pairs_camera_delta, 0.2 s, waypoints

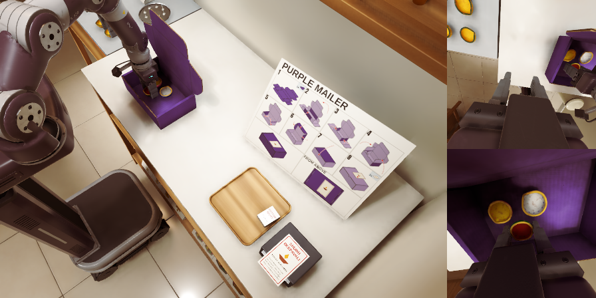R -269 -217 1138, 0 51 86, 62 67 -40, 46. L -400 -423 1095, 1 50 87, 62 68 -39, 44. Base. Camera 917, -1 -49 -87

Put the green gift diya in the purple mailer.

R: position x=+1 y=+6 z=+10 rotation rx=+0.5 ry=+0.1 rz=+0.0 grip=+10 | L: position x=+0 y=+0 z=+0 | base forward=+0 left=+0 turn_left=+0.0
